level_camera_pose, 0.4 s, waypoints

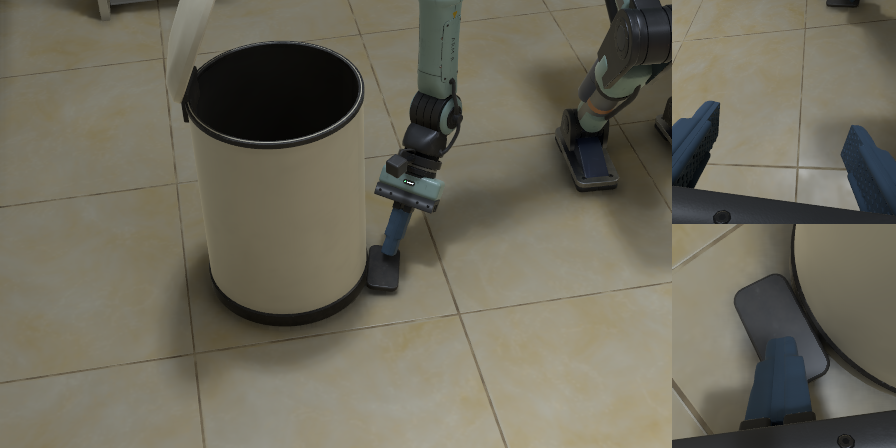R 47 1199 1286, -33 79 -51, -91 -14 38, 0. L 585 972 1275, -77 55 -32, -14 34 93, 94. Camera 1232, -2 67 75, 100 3 0
R512800572467579449409486538000 L646743569423555468486534593094

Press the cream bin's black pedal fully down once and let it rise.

R512797572467580449408487538000 L646743569423555468486533593094
